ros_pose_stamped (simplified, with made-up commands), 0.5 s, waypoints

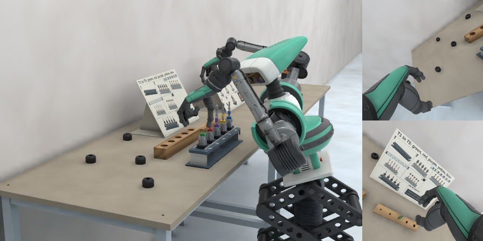R 456 -484 1033, 0 0 -100, 96 -28 0, 28, tips 14 25 124, 24 68 125, 7 68 125, -10 40 66, -21 39 60. L 362 426 1058, 0 -1 -100, -100 9 0, 60, tips 15 -9 124, 24 -84 125, 7 -84 125, -10 -41 66, -22 -39 60. Base. Camera 87 2038 1473, 19 -95 -24, -98 -20 0
right_pose: {position: {x: 0.4558, y: -0.4842, z: 1.0330}, orientation: {x: 0.801, y: 0.598, z: -0.001, w: 0.001}}
right_gripper: {position: 0.0283}
right_thumb: {thumb_x: 0.0145, thumb_y: 0.0250, thumb_z: 0.1238}
right_index: {index_x: 0.0236, index_y: 0.0682, index_z: 0.1254}
right_middle: {middle_x: 0.0065, middle_y: 0.0685, middle_z: 0.1252}
right_ring: {ring_x: -0.0098, ring_y: 0.0399, ring_z: 0.0659}
right_little: {little_x: -0.0211, little_y: 0.0390, little_z: 0.0596}
left_pose: {position: {x: 0.3615, y: 0.4259, z: 1.0584}, orientation: {x: 0.674, y: -0.739, z: 0.005, w: 0.002}}
left_gripper: {position: 0.0599}
left_thumb: {thumb_x: 0.0146, thumb_y: -0.0092, thumb_z: 0.1242}
left_index: {index_x: 0.0242, index_y: -0.0837, index_z: 0.1251}
left_middle: {middle_x: 0.0065, middle_y: -0.0844, middle_z: 0.1255}
left_ring: {ring_x: -0.0100, ring_y: -0.0406, ring_z: 0.0659}
left_little: {little_x: -0.0217, little_y: -0.0387, little_z: 0.0598}
base: {forward: 0.0000, left: 0.0000, turn_left: 0.000}

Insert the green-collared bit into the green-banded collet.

right_pose: {position: {x: 0.4570, y: -0.4841, z: 0.8872}, orientation: {x: 0.769, y: 0.640, z: -0.002, w: 0.001}}
right_gripper: {position: 0.0288}
right_thumb: {thumb_x: 0.0145, thumb_y: 0.0250, thumb_z: 0.1239}
right_index: {index_x: 0.0234, index_y: 0.0689, index_z: 0.1255}
right_middle: {middle_x: 0.0065, middle_y: 0.0686, middle_z: 0.1252}
right_ring: {ring_x: -0.0098, ring_y: 0.0398, ring_z: 0.0659}
right_little: {little_x: -0.0210, little_y: 0.0392, little_z: 0.0589}
left_pose: {position: {x: 0.3614, y: 0.4255, z: 1.0586}, orientation: {x: 0.674, y: -0.739, z: 0.004, w: 0.002}}
left_thumb: {thumb_x: 0.0146, thumb_y: -0.0095, thumb_z: 0.1241}
left_index: {index_x: 0.0242, index_y: -0.0838, index_z: 0.1251}
left_middle: {middle_x: 0.0066, middle_y: -0.0846, middle_z: 0.1255}
left_little: {little_x: -0.0214, little_y: -0.0386, little_z: 0.0598}
